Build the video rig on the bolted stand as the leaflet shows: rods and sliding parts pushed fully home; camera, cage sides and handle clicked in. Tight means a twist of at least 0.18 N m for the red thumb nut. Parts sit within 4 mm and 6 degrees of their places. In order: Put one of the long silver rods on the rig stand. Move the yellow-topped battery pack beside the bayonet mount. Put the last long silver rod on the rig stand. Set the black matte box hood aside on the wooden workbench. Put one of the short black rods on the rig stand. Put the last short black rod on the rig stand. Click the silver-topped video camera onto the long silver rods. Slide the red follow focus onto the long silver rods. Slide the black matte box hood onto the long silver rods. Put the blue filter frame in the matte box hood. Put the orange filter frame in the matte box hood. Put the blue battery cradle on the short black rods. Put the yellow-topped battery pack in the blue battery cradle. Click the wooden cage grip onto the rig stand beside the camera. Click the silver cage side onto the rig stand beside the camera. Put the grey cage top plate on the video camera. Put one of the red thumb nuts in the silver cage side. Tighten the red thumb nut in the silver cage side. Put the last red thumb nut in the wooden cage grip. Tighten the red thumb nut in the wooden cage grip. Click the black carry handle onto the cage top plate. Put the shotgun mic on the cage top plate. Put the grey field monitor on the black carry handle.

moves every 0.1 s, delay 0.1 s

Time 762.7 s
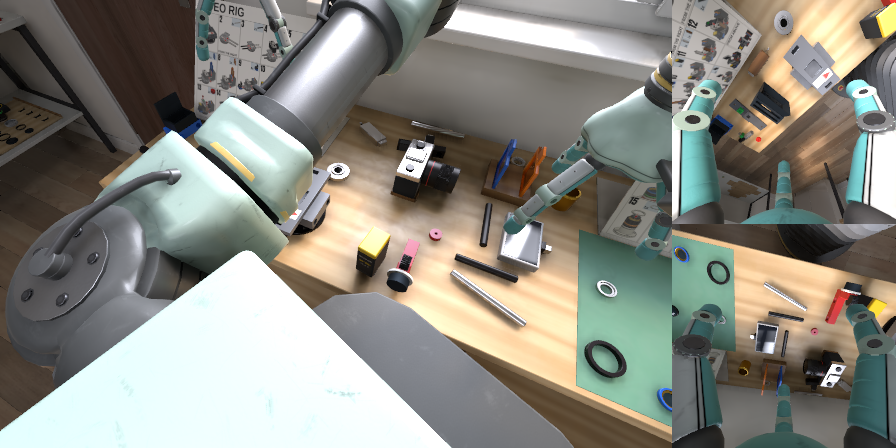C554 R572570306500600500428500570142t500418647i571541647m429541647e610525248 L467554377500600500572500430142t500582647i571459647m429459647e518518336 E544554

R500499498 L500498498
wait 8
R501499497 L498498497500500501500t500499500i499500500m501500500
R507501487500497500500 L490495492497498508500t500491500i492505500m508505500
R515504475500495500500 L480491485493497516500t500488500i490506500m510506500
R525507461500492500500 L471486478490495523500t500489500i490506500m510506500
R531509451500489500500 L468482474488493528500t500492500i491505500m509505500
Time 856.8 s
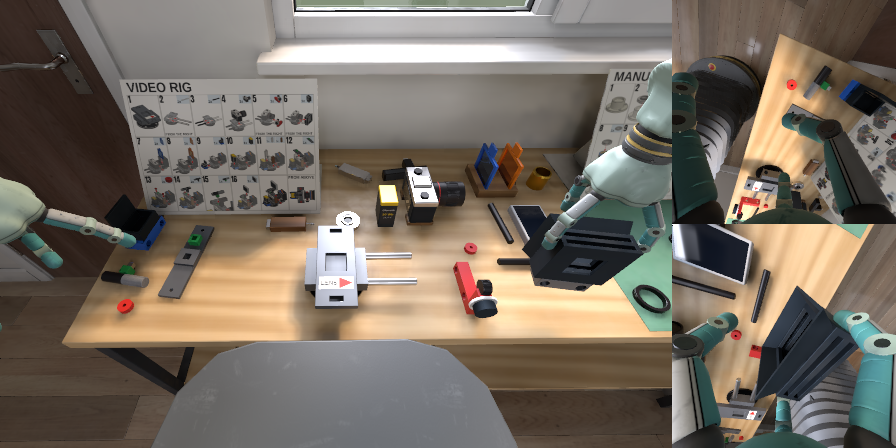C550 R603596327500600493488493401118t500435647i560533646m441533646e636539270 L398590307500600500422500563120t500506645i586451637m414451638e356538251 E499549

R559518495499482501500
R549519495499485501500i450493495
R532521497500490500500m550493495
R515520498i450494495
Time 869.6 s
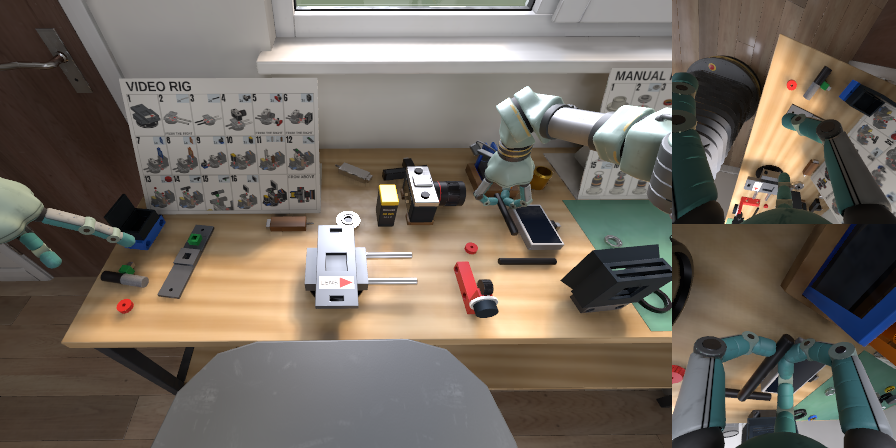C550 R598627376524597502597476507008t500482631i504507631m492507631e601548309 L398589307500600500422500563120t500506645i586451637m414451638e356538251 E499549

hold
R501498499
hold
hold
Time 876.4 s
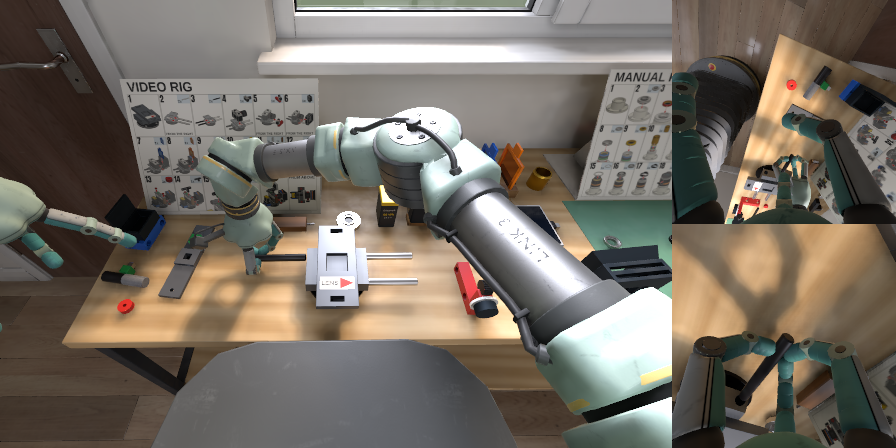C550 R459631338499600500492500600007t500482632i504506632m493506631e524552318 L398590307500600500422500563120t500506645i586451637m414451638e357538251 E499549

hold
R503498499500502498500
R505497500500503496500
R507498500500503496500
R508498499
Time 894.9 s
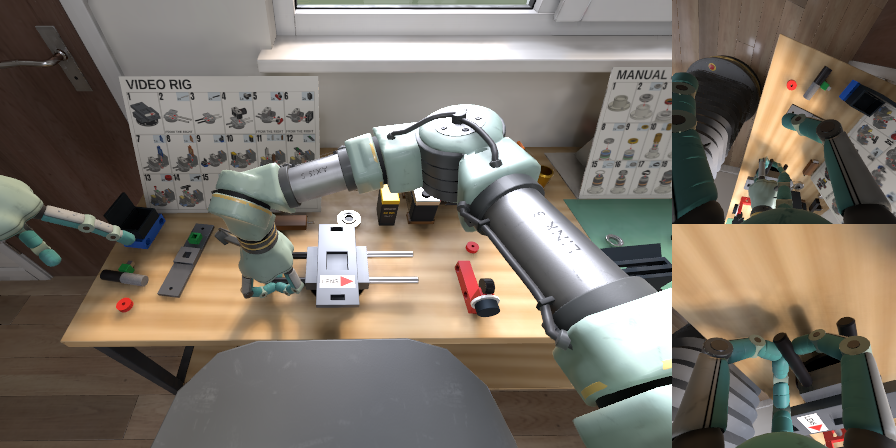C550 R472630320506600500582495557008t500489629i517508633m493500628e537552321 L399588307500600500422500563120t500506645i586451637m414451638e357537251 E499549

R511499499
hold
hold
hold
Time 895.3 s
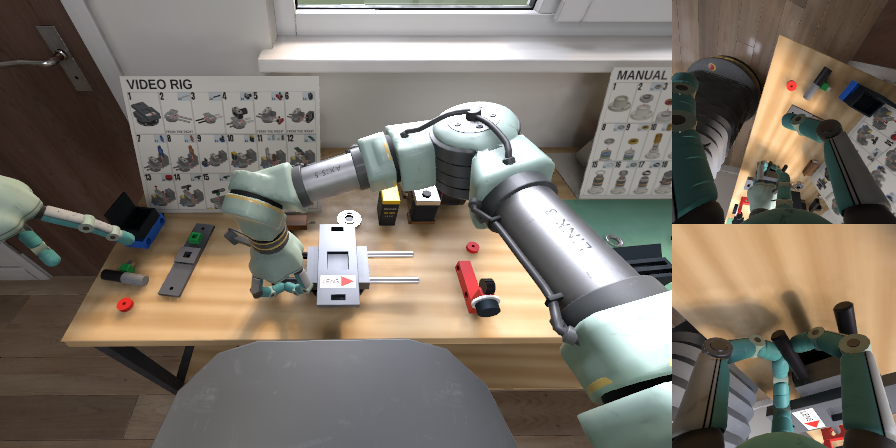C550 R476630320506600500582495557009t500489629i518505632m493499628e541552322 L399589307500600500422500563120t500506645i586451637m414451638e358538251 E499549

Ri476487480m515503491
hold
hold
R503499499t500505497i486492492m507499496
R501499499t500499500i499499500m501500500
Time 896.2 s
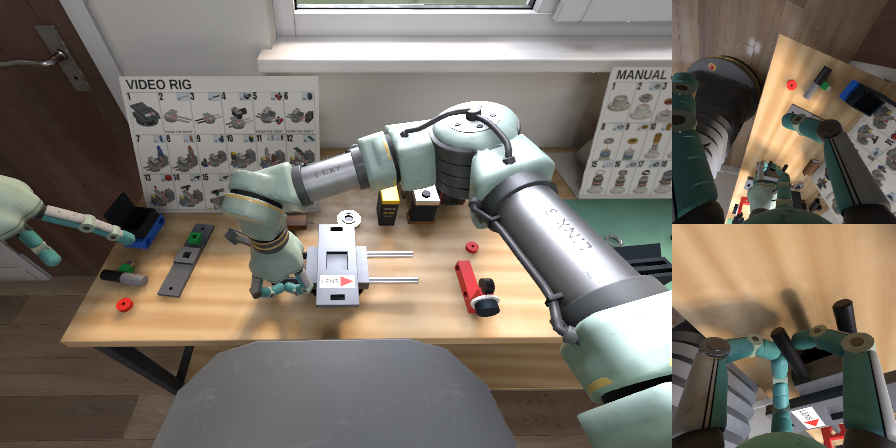C550 R476630320506600500582495557013t500487629i521506634m492499628e540552322 L399588307500600500422500563120t500506645i586451637m414451638e357537251 E499549

Rt500486503i506507499m484513503
Rt500490502i502507499m489510503
Ri499503500
R501497499t500500501i497501500m499502502
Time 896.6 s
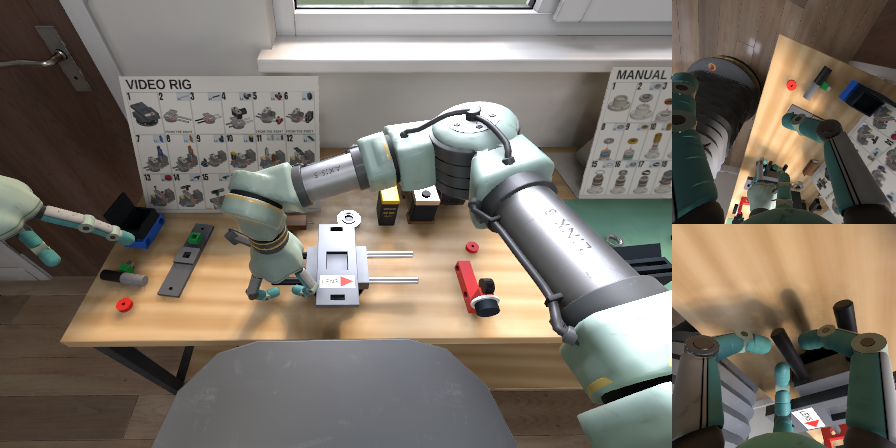C550 R476630320506600500582495557036t500474632i526512632m479510631e540552322 L398588307500600500422500563120t500506645i586451637m414451638e357538251 E499549

R501492499m500501501
R501485499
R501476499
R501470499
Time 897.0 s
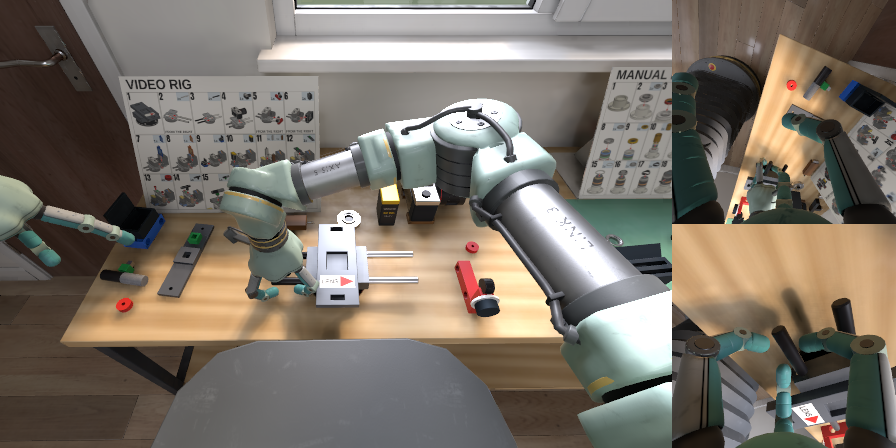C550 R476628320506600500582495557036t500474633i523513632m477512632e540550322 L398588307500600500422500563120t500506645i586451637m414451638e357538251 E499549

R501469499
R501472499
R501482499
hold
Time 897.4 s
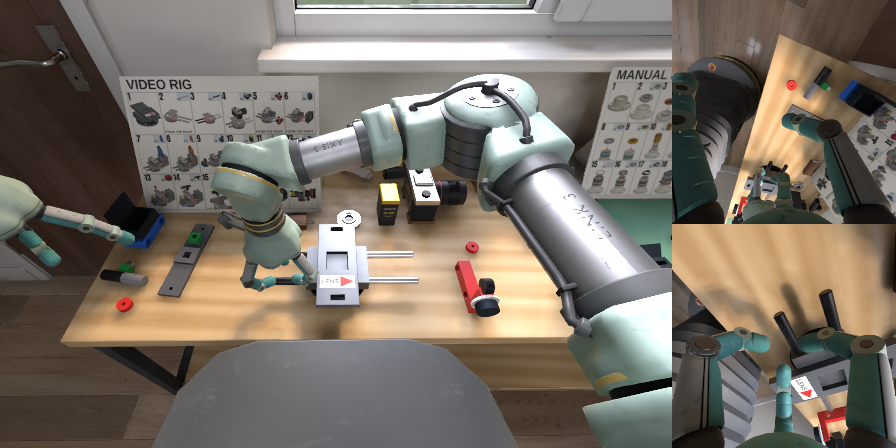C550 R476618320506600500582495557036t500474633i523513632m478513632e541543322 L398588307500600500422500563120t500506645i586451637m414451638e357538251 E499549

R501497499
hold
hold
R501491499
R501484499
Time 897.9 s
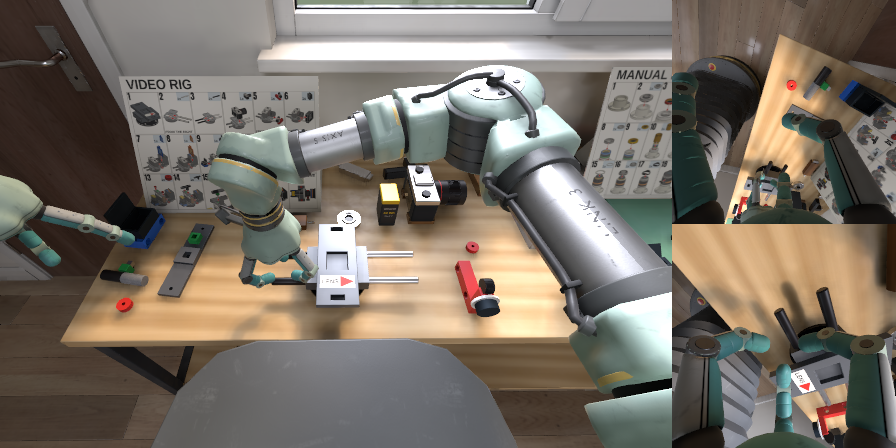C550 R476616320506600500582495557036t500474633i523513632m478513632e541542322 L398588307500600500422500563120t500506645i586451637m414451638e357538251 E499549

R501478499
R501479498
R501485499
hold
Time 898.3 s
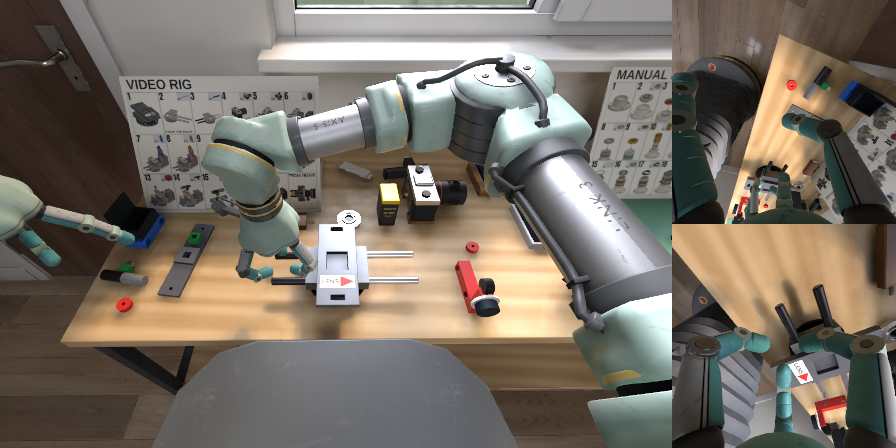C550 R476610320506600500582495557036t500474633i523513632m478513632e541538321 L398588307500600500422500563120t500506645i586451637m414451638e357538251 E499549

R501497499
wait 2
Rt500497502i502501502m498502502
Rt500486510i512507511m488507511
Rt500470515i529517516m470517516
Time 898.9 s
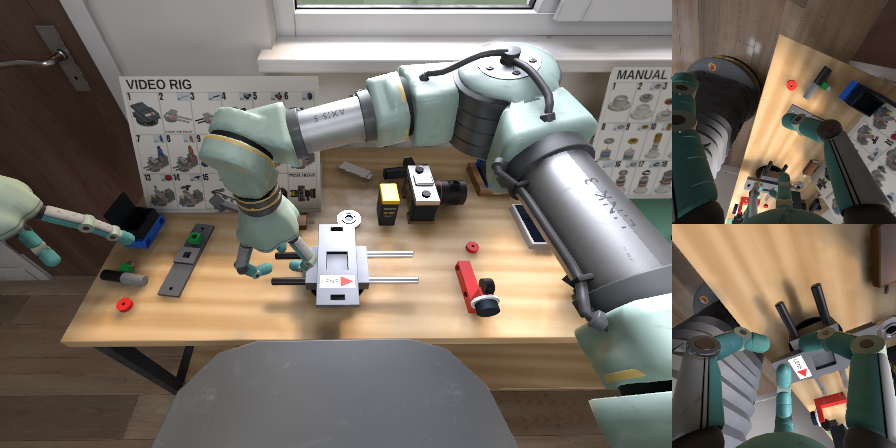C550 R476609320506600500582495557036t500474633i523513633m477513633e541536321 L398588307500600500422500563120t500506645i586451637m414451638e357538251 E499549

Rt500457512i539523512m461523512
Rt500460504i535521503m465521503
Rt500473499i522513498m478513498
hold
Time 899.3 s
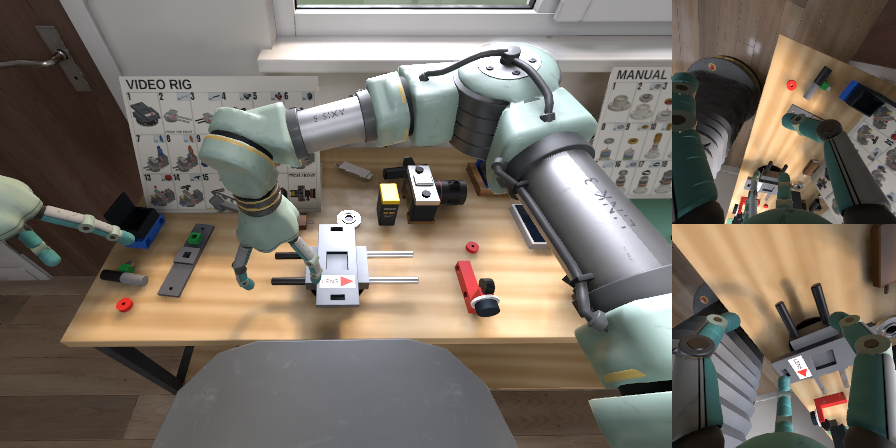C550 R476609320506600500582495557124t500431649i561535649m439535649e541536321 L398588307500600500422500563120t500506645i586451637m414451638e357538251 E499549

hold
hold
R512498508501502500500t500511500i493496500m507496500
R524497517501505501500t500513500i490494500m510494500e524504503
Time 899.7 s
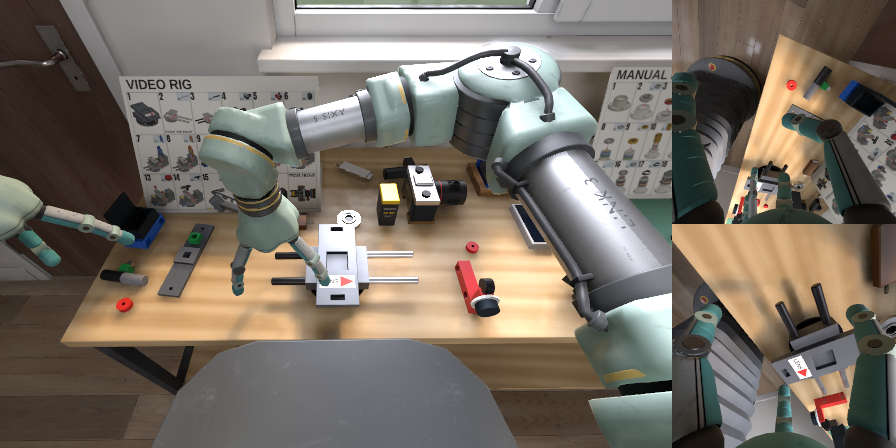C550 R476609320506600500582495557142t500418647i571541647m430541647e541536321 L398588307500600500422500563120t500506645i586451637m414451638e357538251 E499549

R539496528501508501500i490494500m510494500
R548496535500511501500t500507499i491495499m509495499
R553496539501512501500t500505500i491495500m509494500
R554496540501512501500t500505500i491495500m510494500
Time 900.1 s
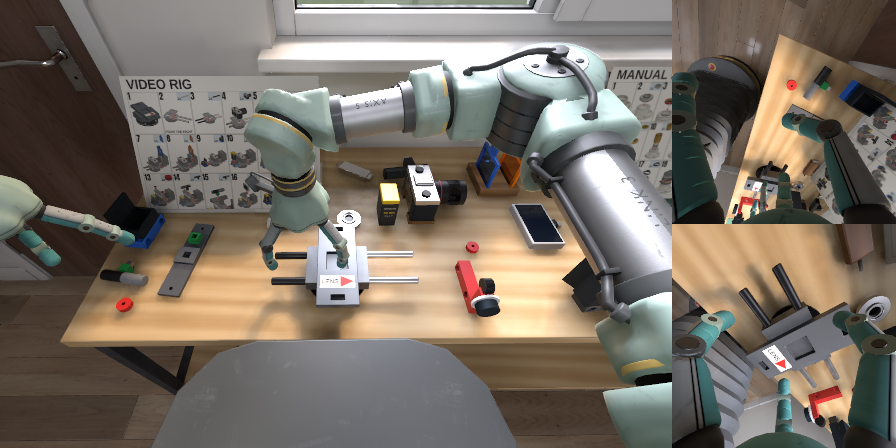C550 R489608330505600500587495548117t500433647i557533647m443533647e553537322 L398588307500600500422500563120t500506645i586451637m414451638e357537251 E499549

R554496540501512501500t500506500i490494500m510494500
R554495540501512501500t500507500i492495500m504498500
R554495540501512501500t500508500i496498500m504498500
R554495540501511501500t500508500i498499500m503499500
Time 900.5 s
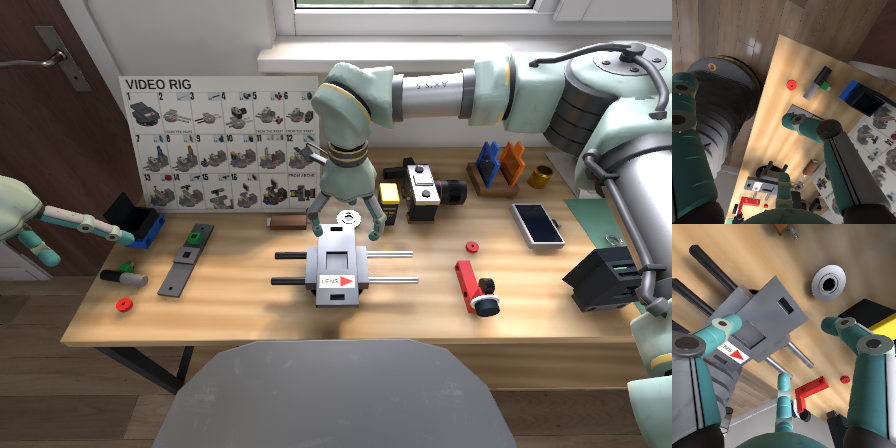C550 R507607345504600500594496535096t500441647i547527647m452528647e569536321 L398588307500600500422500563120t500506645i586451637m414451638e357538251 E499549

R554496540500512501500t500501500i493496500m507496500
R554496540500512501500t500514499i475485495m525486495
R554496540500512501500t500502500i500500499m500499500
R554495540501512501500i507504500m494503500
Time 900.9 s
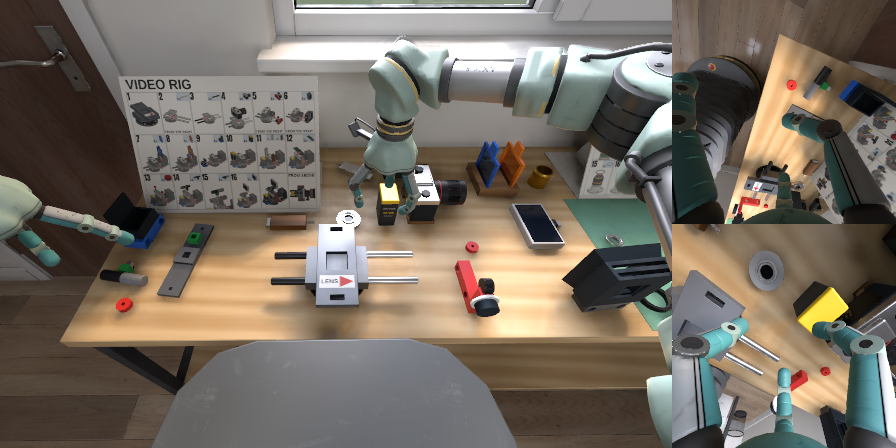C550 R526606359502600500598498521068t500451647i533519645m466520645e580536318 L398588307500600500422500563120t500506645i586451637m414451638e357538251 E499549

R554495540501512501500
R553496539501511501500
R546496534501510501500
R538497527501508501500
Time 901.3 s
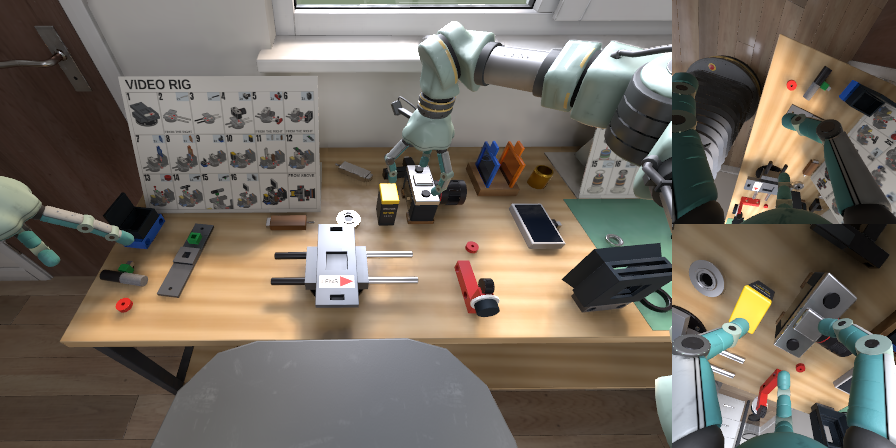C550 R544604374501600500600499507087t500448647i545526646m456525646e585536316 L398588307500600500422500563120t500506645i586451637m414451638e357538251 E499549

R523497516
R511498507
hold
R501499499
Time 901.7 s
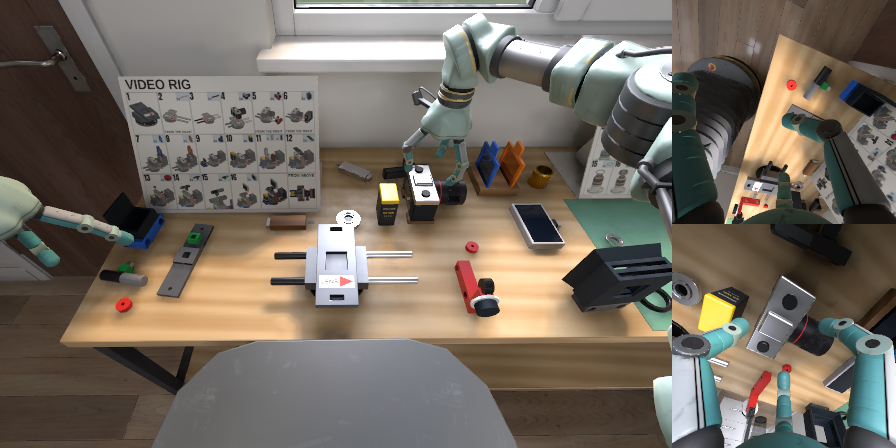C550 R552604380500600500600500501087t500448647i545526646m456525646e584537317 L398588307500600500422500563120t500506645i586451637m414451638e357538250 E499549

hold
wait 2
R501510498500501500500 Le501494503
R501521498
R501529498
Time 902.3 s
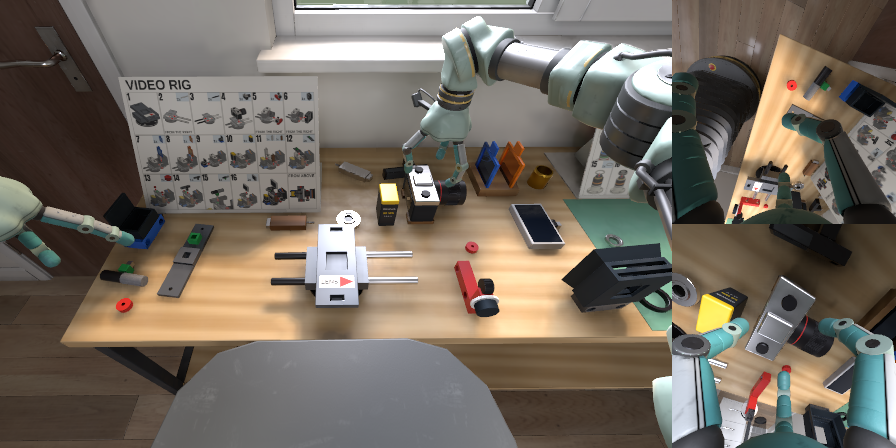C550 R552606380500600500600500501087t500448647i545526646m456525646e584538317 L398589307500600500422500563120t500506645i586451637m414451638e357538251 E499549

R501530498
R501527498
R501522498
R501514498
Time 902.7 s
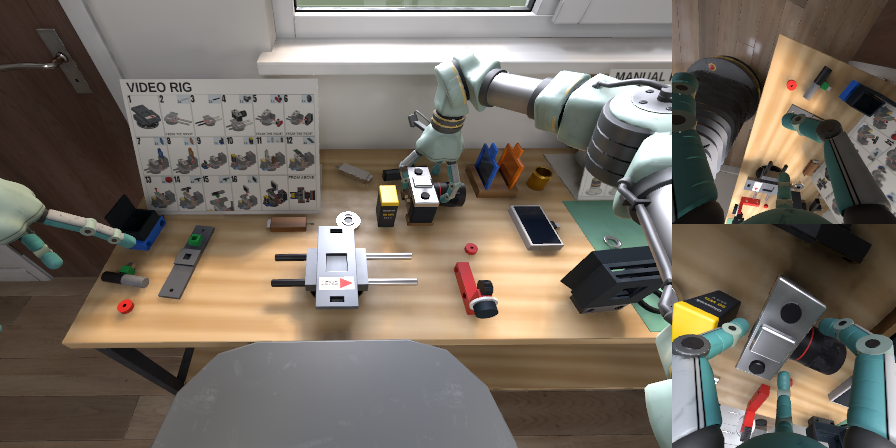C550 R552618380500600500600500501087t500448647i545526646m456525646e584545317 L398590307500600500422500563120t500506645i586451637m414451638e357538250 E499549

hold
R501501499
hold
hold
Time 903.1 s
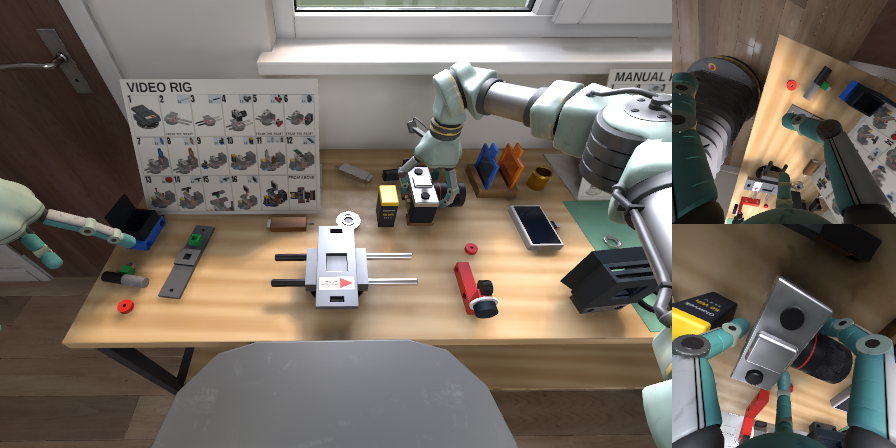C550 R552620380500600500600500501087t500448647i545526646m456525646e584547317 L398590307500600500422500563120t500506645i586451637m414451638e357538250 E499549

hold
Rt500504499i496498500m504498500
Rt500512499i489494500m511494500
Rt500512500
Rt500503500i495497500m505497500
Rt500516497i482489495m519489495
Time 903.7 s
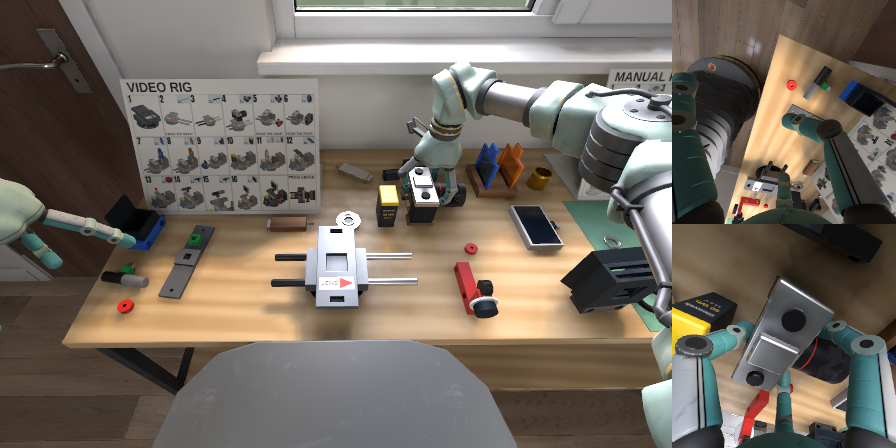C550 R552620380500600500600500501072t500455646i537522646m463522646e584547317 L398590307500600500422500563120t500506645i586451637m414451638e357538250 E499549

Rt500532489i465479483m536478483
Rt500542482i457474473m543473473
Rt500540484i460475476m537475477
Rt500536486i463476478m535475479
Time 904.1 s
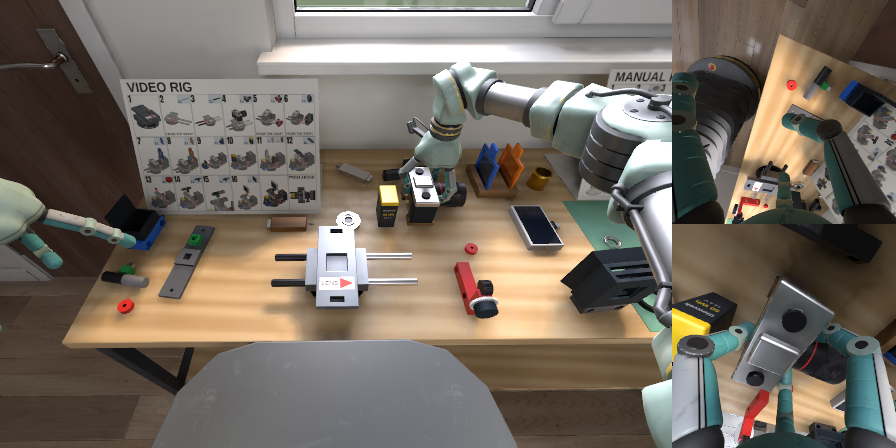C550 R552621380500600500600500501063t500456646i533520646m469520645e584547317 L398590307500600500422500563120t500506645i586451637m414451638e357538250 E499549

Rt500533488i465476480m533476481
Rt500532489i467477482m531477482
Rt500531490i468477483m530477484
Rt500530490i469477484m529477484
Ri470477485m528477485
R500492498t500529491i471477485m527477486
R500482498
R500471499
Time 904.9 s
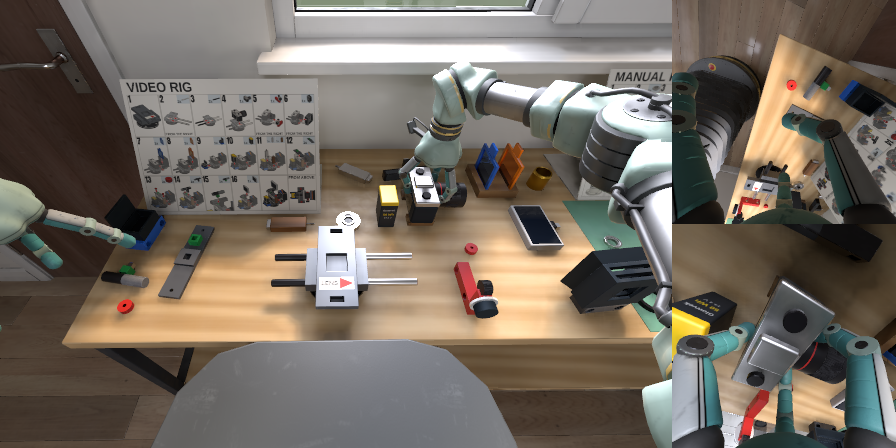C550 R552620379501600500600499501063t500456646i532520646m469520646e584547317 L398590307500600500422500563120t500506645i586451637m414451638e357538250 E499549

R501464499t500529491i473478486m526478486
R500467498m525478486
Ri474478486
Rm525478487
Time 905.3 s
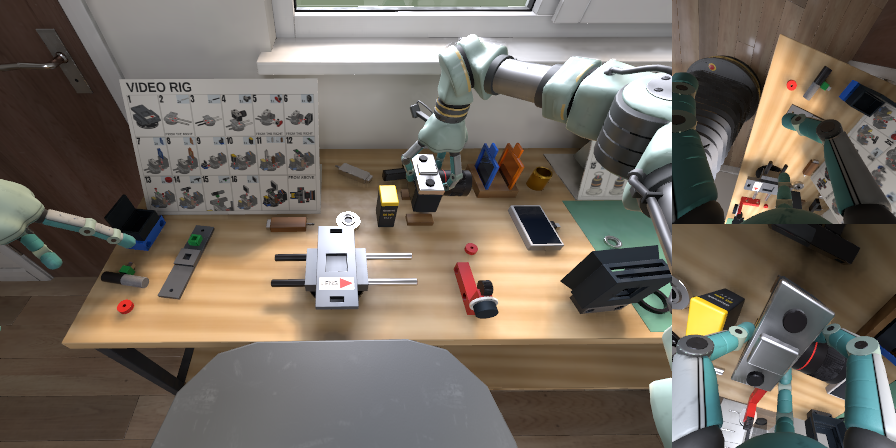C550 R552610379500600500600500501063t500456646i532520646m469520645e585541317 L398590307500600500422500563120t500506645i586451637m414451638e356538250 E499549

R501496499i474477487
hold
hold
R501496498500500500500
Ri475477487m524477487
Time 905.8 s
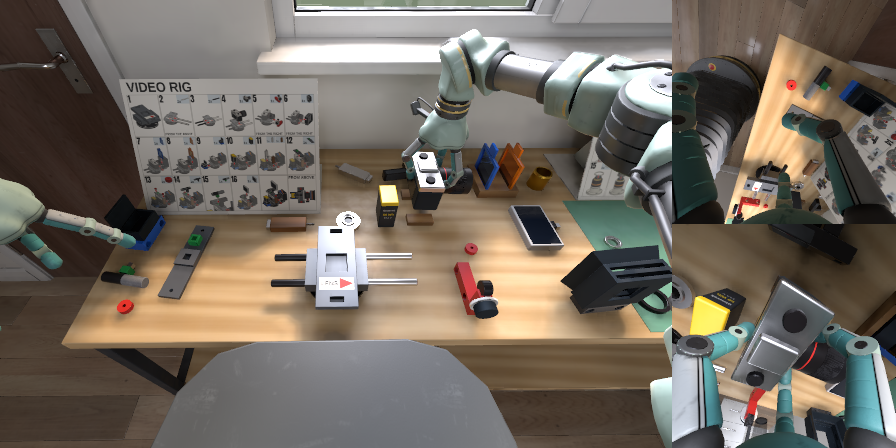C550 R552609379500600500600500501063t500456646i532520646m469520646e584540317 L398590307500600500422500563120t500506645i586451637m414451638e356538250 E499549

hold
hold
R500484499
R499471497
R493457492t500531490i475476486m524477487
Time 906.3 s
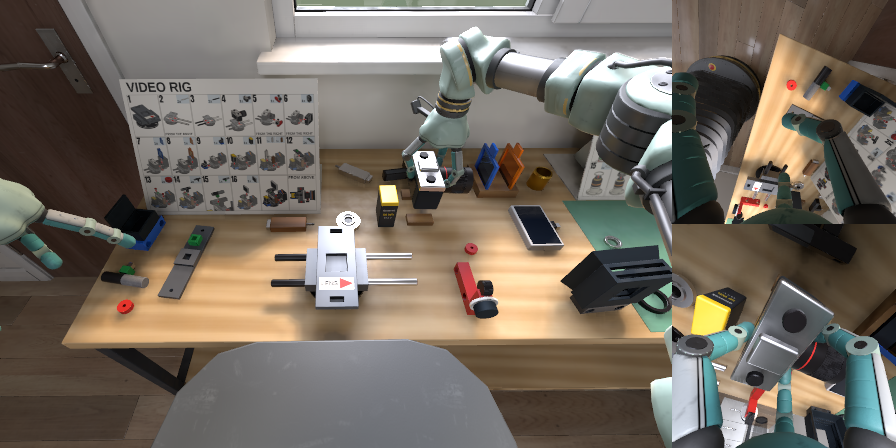C550 R552607379500600500600500500063t500456646i532520646m468519646e584540316 L398590307500600500422500563120t500506645i586451637m414451638e356538250 E499549

R486456482
R474466471
R465481461
R459493456
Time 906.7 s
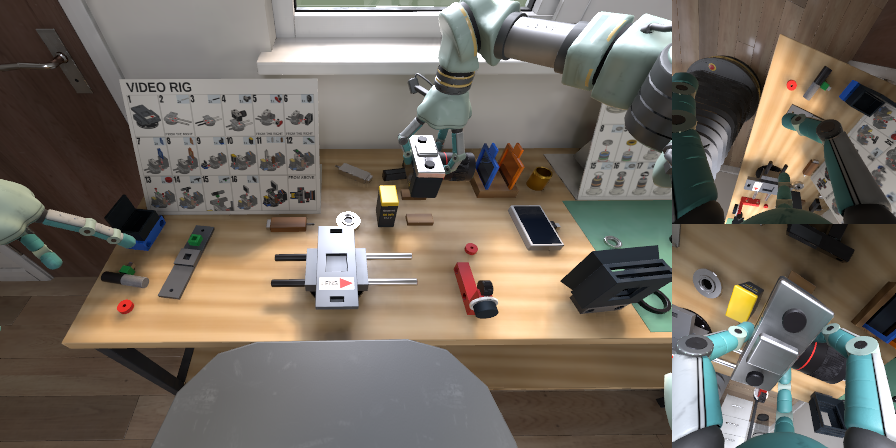C550 R546595373500600500600500501063t500456646i532520646m469519646e586531315 L398590307500600500422500563120t500506645i586451637m414451638e356538250 E499549

R457497454
R456497454t500530491i476476487m523477488
R456497454
R457498454500499501500
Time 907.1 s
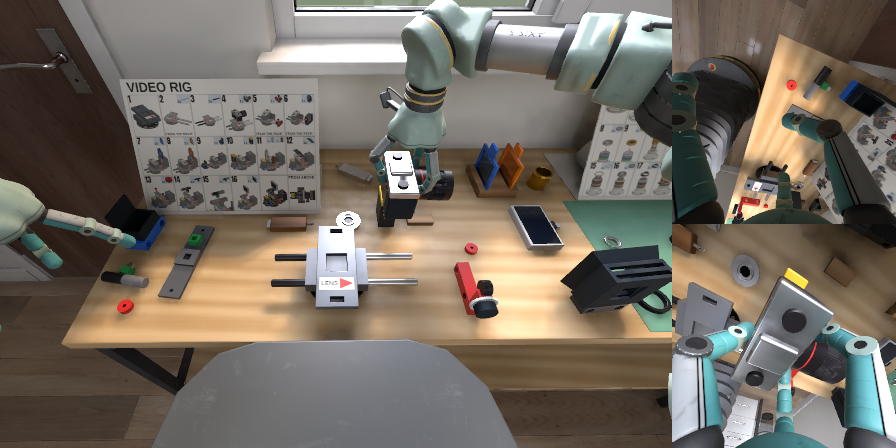C550 R531594358501600500600499500063t500455646i532519646m469519646e587529314 L398590307500600500422500563120t500506645i586451637m414451638e356538250 E499549

R457500454
R458503454
R458506454t500531490i476475486m522476487
R460509456
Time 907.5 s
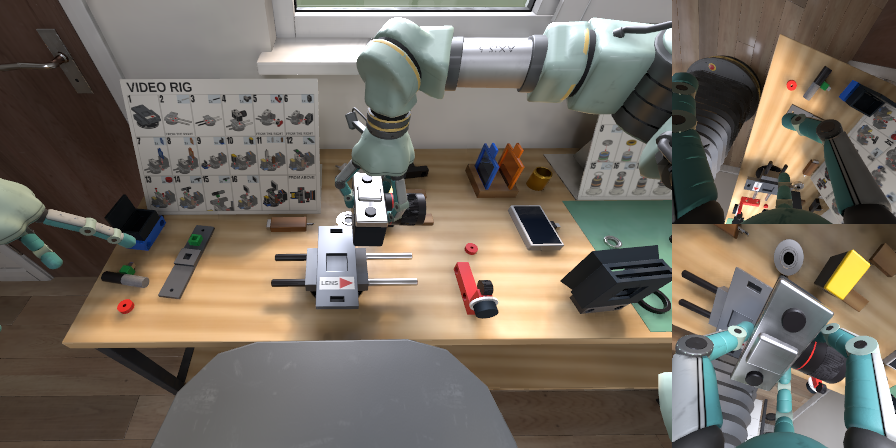C550 R515596342500600501600500501063t500455646i532519646m469519646e582529316 L398590307500600500422500563120t500506645i586451637m414451638e357538250 E499549

R463513461e473515510
R474517472t500534489i476475486m523476487
R487519484t500535488i476474485m524476486
R497514494t500534489
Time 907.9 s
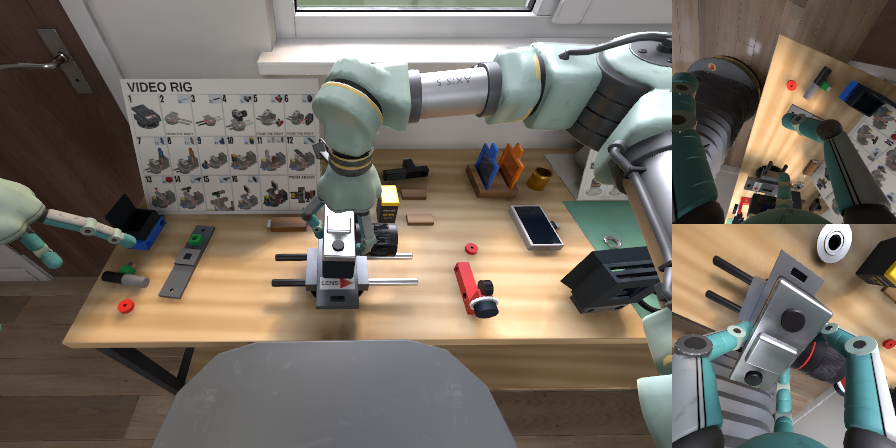C550 R503601330500600501600500501063t500454646i532518646m468518646e573533319 L398590307500600500422500563120t500506645i586451637m414451638e357538251 E499549

hold
hold
hold
hold
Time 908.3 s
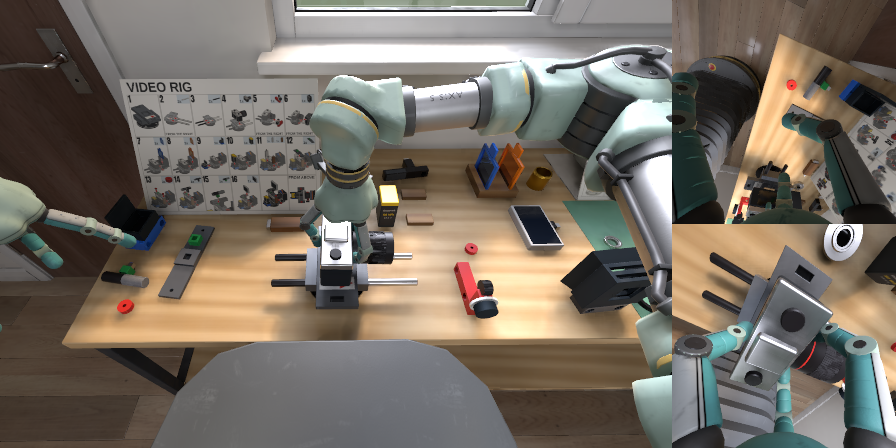C550 R503605329500600500600500501063t500454646i532518646m468518646e572536320 L398590307500600500422500563120t500506645i586451637m414451638e357538251 E499549

R501500499500499499500i477474485m522476486
R502503500500498498500
R502505500
R501505499
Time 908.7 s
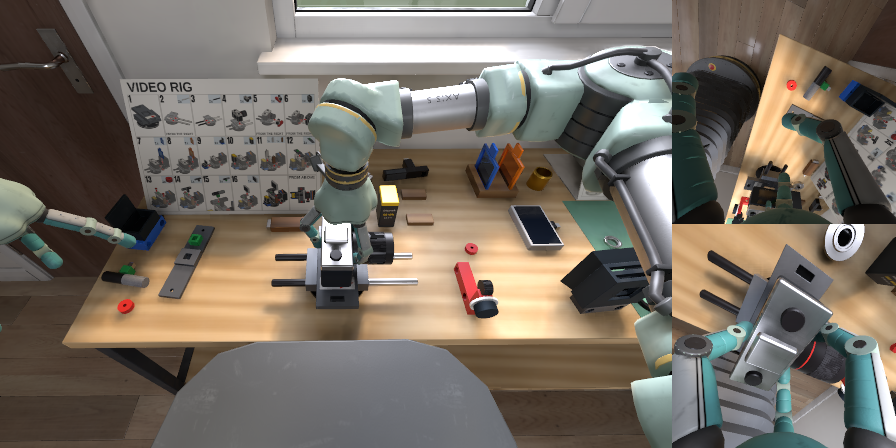C550 R503606329501600500600499503063t500454646i532518646m468517645e572537320 L398590307500600500422500563120t500506645i586451637m414451638e357538251 E499549

R501505499500500499500
R500506499
hold
Ri477473486m522476487
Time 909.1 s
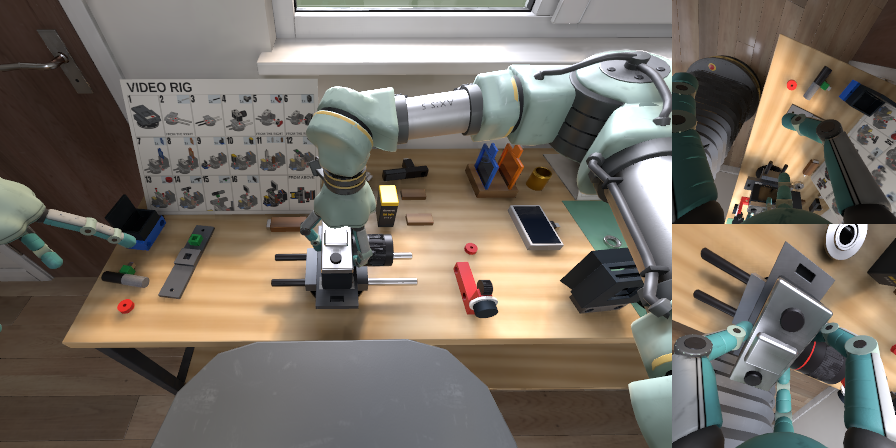C550 R503608330502600500600498503063t500454646i532518645m468517645e571538321 L398590307500600500422500563120t500506645i586451637m414451638e357538251 E499549

R501501499
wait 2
R501504499
R501507499i478473486m521476488
R501511499
R501513498
R501514498i466481482m534482482
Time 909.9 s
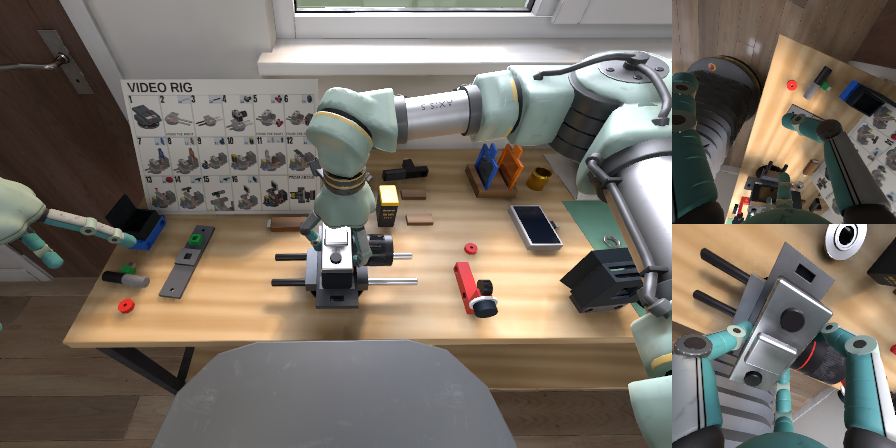C549 R503608330502600501600498503063t500454646i532518645m468517645e570538321 L398590307500600500422500563120t500506645i586451637m414451638e357538251 E499549

hold
R501513499
Rt500534488i465479481m535479481
hold
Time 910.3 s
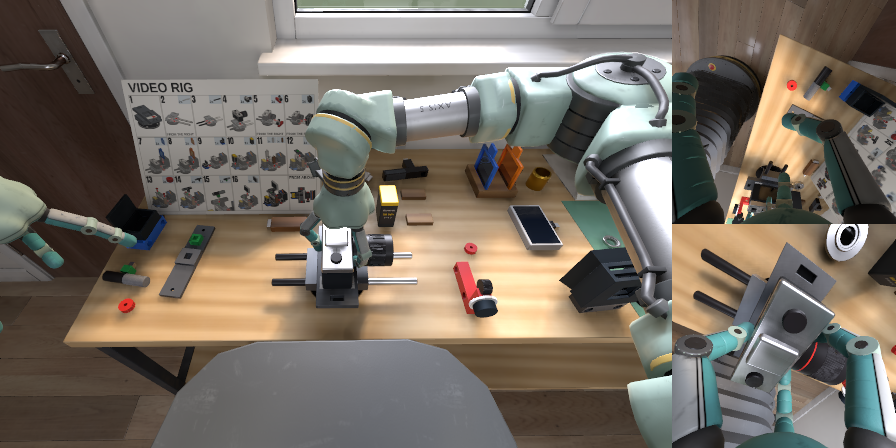C549 R503609330502600501600498503063t500456645i532520645m468519645e570538322 L398590308500600500422500563120t500506645i586451637m414451638e357538252 E499549

hold
R502508499
R502504499
R502499499
R502496499
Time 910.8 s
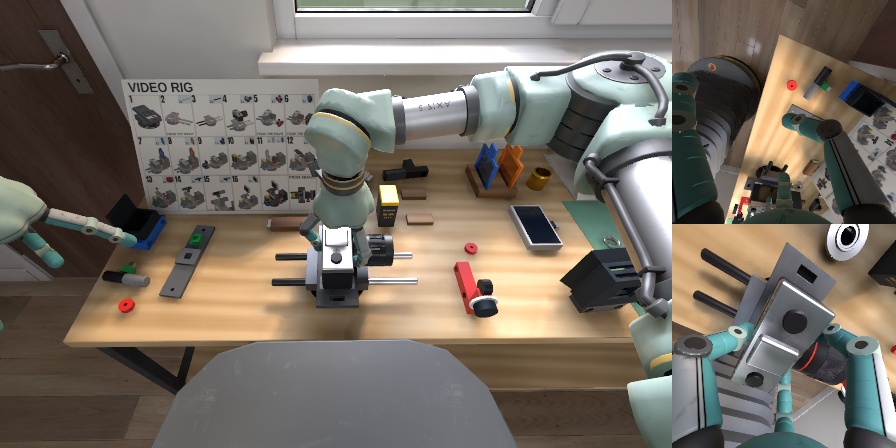C549 R503608330503600500600497503063t500456645i532520645m468519645e570538321 L398590308500600500422500563120t500506645i586451637m414451638e357538252 E499549

R502495498
hold
hold
R501498498t500526493i472483488m528483488
Rt500509498i490494497m510494497
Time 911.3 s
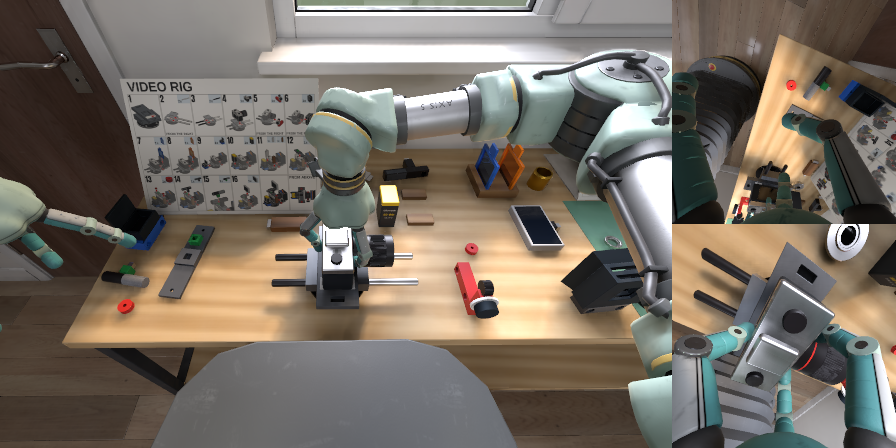C550 R503608329502600500600498503063t500456645i532520645m468519645e571538320 L398590307500600500422500563120t500506645i586451637m414451638e357538250 E499549

Rt500499500i501500500m499500500
R501499499t500498500i502501500m498501500
R500499499t500497500i503501500m497501500
Rt500497500i503502500m496502500
Rt500494501i510505501m489505501
Rt500496501i512505501m487505501
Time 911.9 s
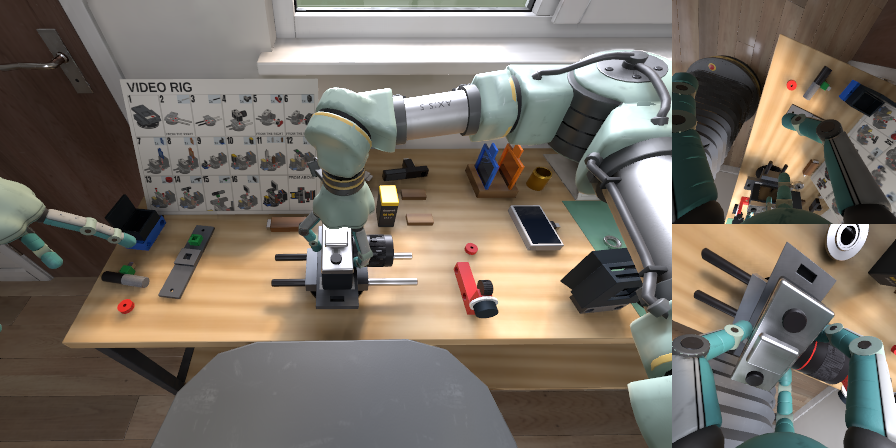C550 R502608329502600500600498503070t500452645i535522645m466521645e570538321 L398590307500600500422500563120t500506645i586451637m414451638e357538251 E499549

R501499499t500499501i508503501m492503501
R501498499i503500500m498501500
R501492499i500499500m501500500
R501485499i499499500
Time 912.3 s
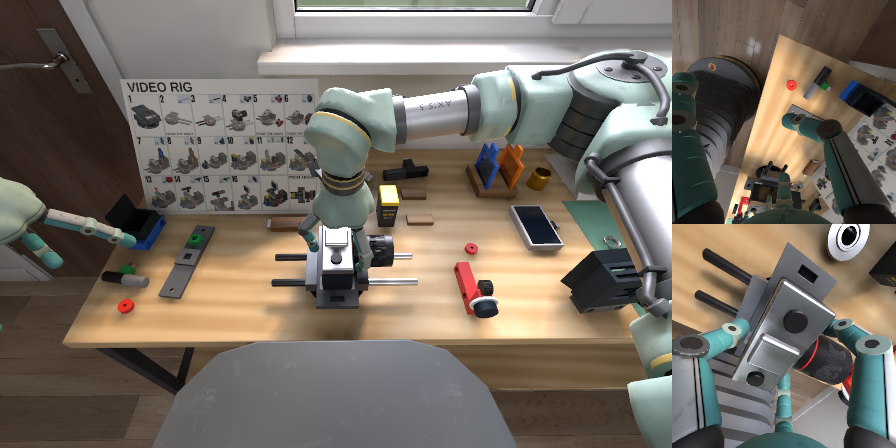C550 R502608329502600500600498503087t500449646i545526647m455526646e570538321 L398590307500600500422500563120t500506645i586451637m414451638e357538251 E499549

R501476499
R501470498
R501469499
R501472499
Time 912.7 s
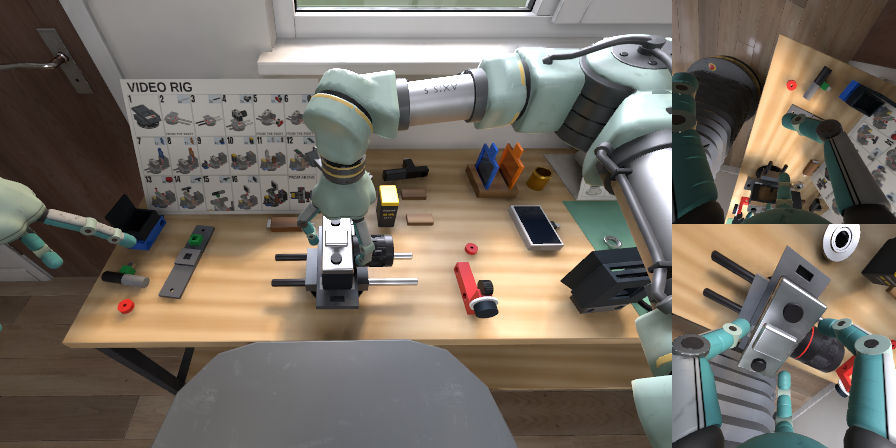C550 R502601329502600500600498503086t500449647i544525647m456526646e570533320 L398590307500600500422500563120t500506645i586451637m414451638e357538251 E499549

R501482499
hold
hold
hold
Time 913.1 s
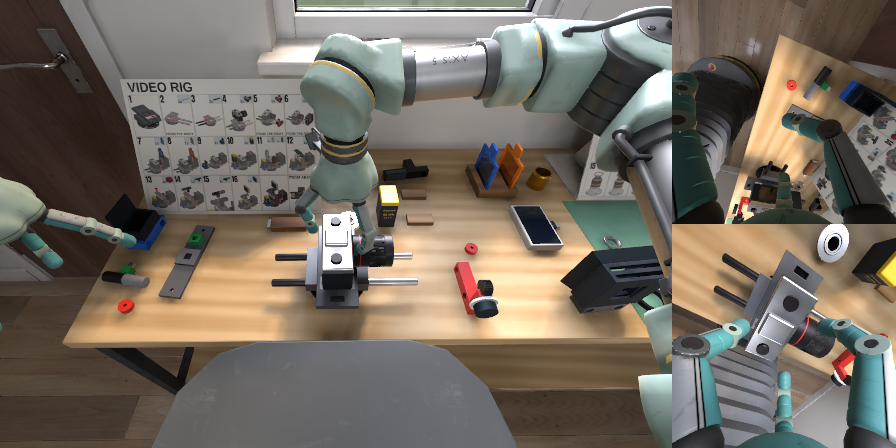C550 R502594329502600500600498503086t500449647i544525647m456526646e571528319 L398590307500600500422500563120t500506645i586451637m414451638e357538251 E499549

hold
R512498497500508501500
R524498495500516501500
R534497494501523500500
R537497492501526500500
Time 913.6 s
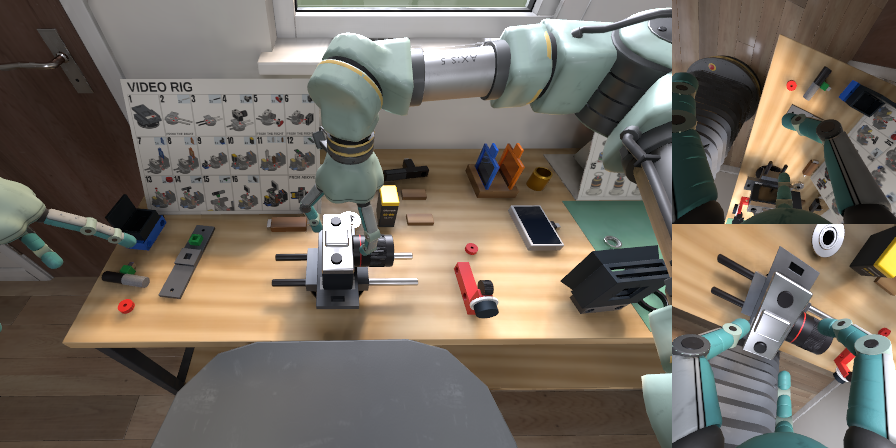C550 R506594329502600500600498495086t500449647i544525647m456526646e575529318 L398590307500600500422500563120t500506645i586451637m414451638e357538251 E499549

R540497492501529500500
R545497491500533500500
R553497490500538500500
R560497488500543500500
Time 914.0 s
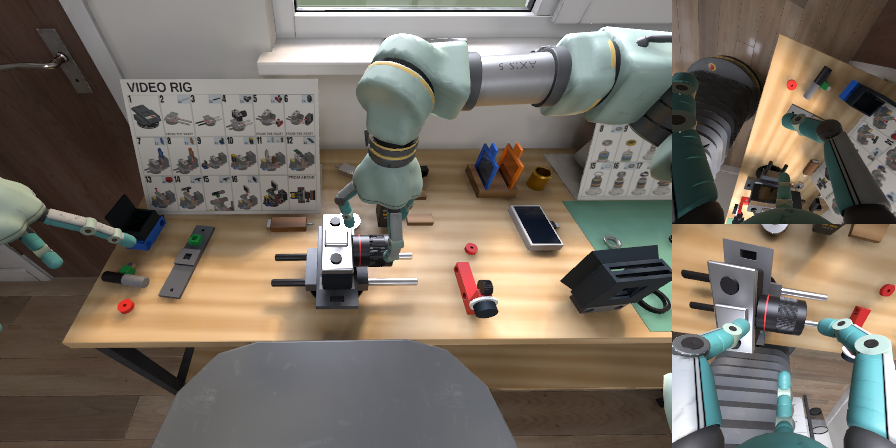C550 R519593326501600501592499461086t500449647i544525647m456526646e588530314 L398590307500600500422500563120t500506645i586451637m414451638e357538251 E499549

R564496487501546500500
R565496487501547500500
R565496487500547500500
R564496487500547500500
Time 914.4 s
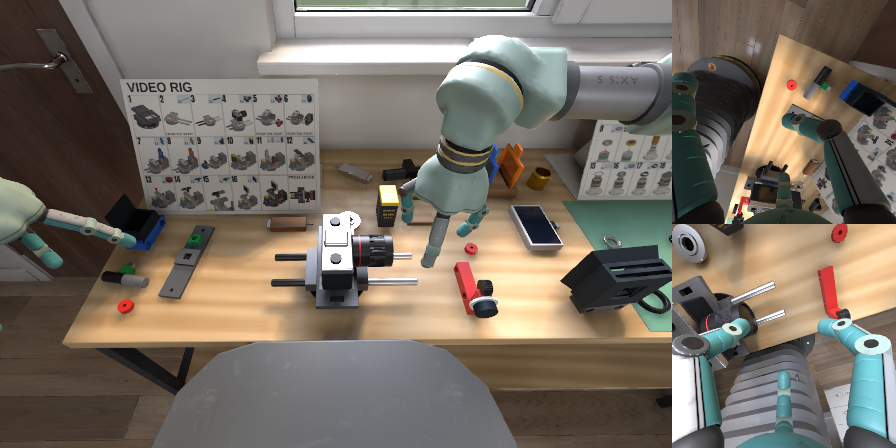C550 R540593323501600501559500419086t500449647i544525647m456526646e608533303 L398590307500600500422500563120t500506645i586451637m414451638e356538251 E499549

R564496488500547500500
R564496488501547500500
R565496488500547500500
R565496487500547500500
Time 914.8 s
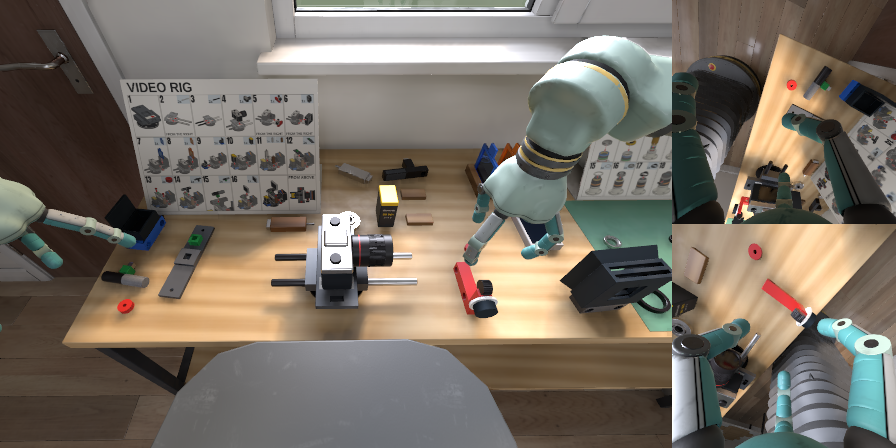C550 R563592319500600500505500400086t500449647i544525647m456526646e625536287 L398590307500600500422500563120t500506645i586451637m414451638e356538251 E499549

R565496487500547500500
R563497487500546500500
R557497489500542500500
R548497490500535500500
